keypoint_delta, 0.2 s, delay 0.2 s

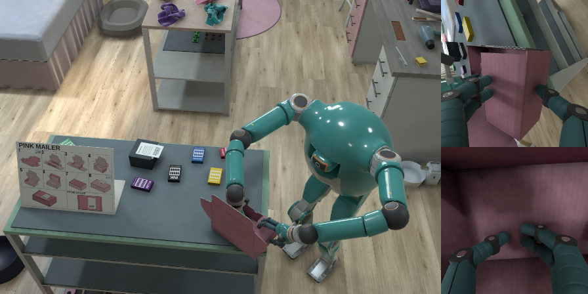R 63 1602 1034, 1 100 -2, 76 -2 -65, 16, tips 0 -17 142, 12 17 144, -12 16 144. L 192 1546 976, -55 70 46, 53 72 -46, 66, tips 0 42 145, 12 -41 147, -12 -41 147. Base. Camera 2467, 0 73 68, 100 0 0

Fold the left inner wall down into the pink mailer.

R499513500493500508510499494t500494503i500506502m500505502 L457495547584520403564607423t500493500i500506500m500506500 B500500500
